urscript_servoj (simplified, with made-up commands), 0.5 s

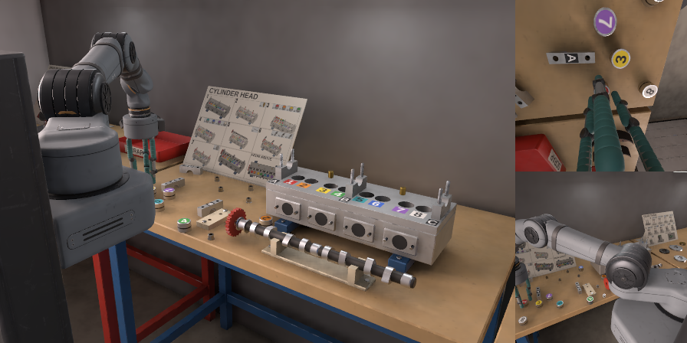R joints -55 16 72 53 -17 64 72, 540 438 855, 0 1 -100, -78 -62 -1, 44. Torso joints 821. Base. Camera -318 -641 1359, 75 56 -34, 60 -80 0
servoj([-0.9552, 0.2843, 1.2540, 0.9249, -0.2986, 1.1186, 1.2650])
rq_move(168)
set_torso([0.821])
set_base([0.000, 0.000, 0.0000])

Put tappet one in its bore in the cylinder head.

servoj([-0.9521, 0.2793, 1.2658, 0.9052, -0.3047, 1.1306, 1.2893])
rq_move(208)
